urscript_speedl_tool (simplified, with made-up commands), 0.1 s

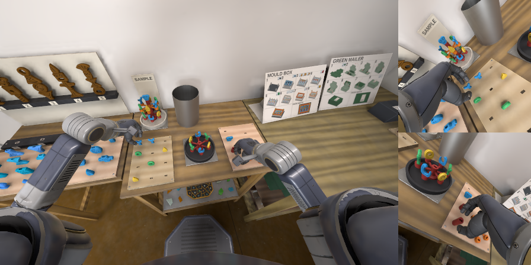R 179 520 274, 0 100 0, -18 0 98, 33, tips 14 23 125, 24 70 126, 7 71 125, -10 40 66, -22 39 60. L -273 472 338, 1 100 1, -5 1 -100, 25, tips 15 -27 124, 24 -67 125, 6 -67 125, -10 -40 66, -22 -40 59. Base. Head -3 52. Camera 594, 0 79 62, 100 0 0

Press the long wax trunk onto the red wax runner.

right: speedl(in_tool([0.002, -0.002, 0.047, 0.00, 0.00, 0.00]), a=5)
right: rq_move(169)
right: set_thumb([0.000, 0.000, 0.000])
right: set_index([0.000, 0.000, 0.000])
right: set_middle([0.000, 0.000, 0.000])
right: set_ring([0.000, 0.000, 0.000])
right: set_little([0.000, 0.000, 0.000])
left: speedl(in_tool([-0.064, 0.004, 0.031, -0.02, -0.02, -0.55]), a=5)
left: rq_move(188)
left: set_thumb([0.000, 0.000, 0.000])
left: set_index([0.000, 0.000, 0.000])
left: set_middle([0.000, 0.000, 0.000])
left: set_ring([0.000, 0.000, 0.000])
left: set_little([0.000, 0.000, 0.000])
set_base([0.000, 0.000, 0.00])
set_head([0.00, 0.00])
